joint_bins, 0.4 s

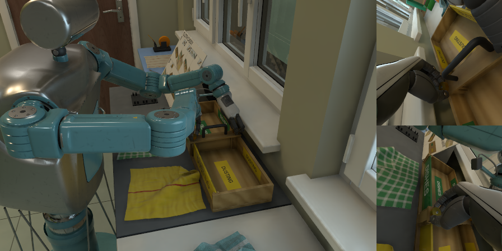R joints 99 1 -100 86 75 -44 20, 464 156 97, 0 0 -100, 31 95 0, 19, tips 15 31 124, 21 65 125, 4 65 125. L joints 57 32 -34 90 58 -73 -43, 625 192 98, 30 13 -95, -38 92 0, 21, tips 14 -29 125, 22 -65 126, 4 -65 125. Torso joints 212. Base. Camera 447 -845 735, 0 86 -51, 100 -2 -2

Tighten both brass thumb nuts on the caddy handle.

128 128 128 128 128 128 128 8 128 129 127 128 127 128 128 127 127 133 128 127 117 147 125 99 8 131 112 122 127 139 124 128 134 127 128 128 128 128
